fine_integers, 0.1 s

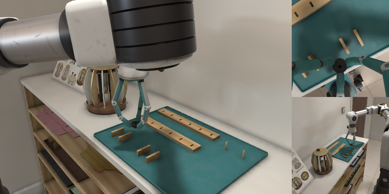R 426 -211 108, 1 0 -100, -83 -55 0, 21, tips 0 -18 199, 14 8 199, -14 9 199. Base. Camera 59 -778 478, 54 75 -39, 81 -59 -1
42599,-21099,10830,-27655,14895,-128,2113,0,-1770,19870,1417,840,19911,-1439,852,19872,0,0,0

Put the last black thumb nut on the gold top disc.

43751,-14787,13914,-30603,6956,-103,630,0,-1060,19686,531,353,19636,-621,347,19609,1,-8,-3
